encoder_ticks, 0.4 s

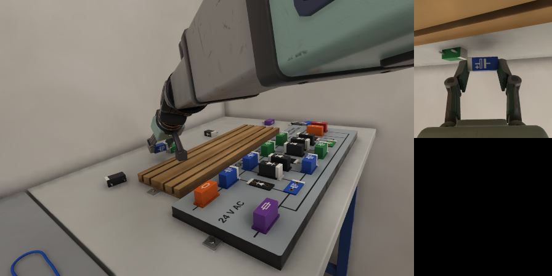R joints 31 76 133 133 19 -30 154, 817 -416 43, 71 -24 -66, 30 95 -2, 45. Torso joints 702. Base. Camera 279 -12 256, 63 -72 -30, -77 -63 -9
2399,2917,133,133,2262,1706,3796,45,702,0,0,2048

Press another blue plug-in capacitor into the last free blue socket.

2431,2990,104,104,2108,1434,3754,30,702,0,0,2048
